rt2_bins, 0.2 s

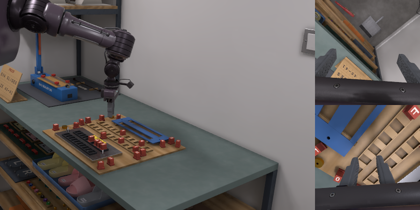R 429 -403 78, 0 0 -100, -100 -3 0, 31. L 443 319 364, 0 0 -100, 0 100 0, 110. Base. Camera -1255 -801 683, 95 10 -31, 13 -99 5

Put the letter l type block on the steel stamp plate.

0 173 122 128 128 128 172 184 128 128 128 128 128 128 0 128 128 128
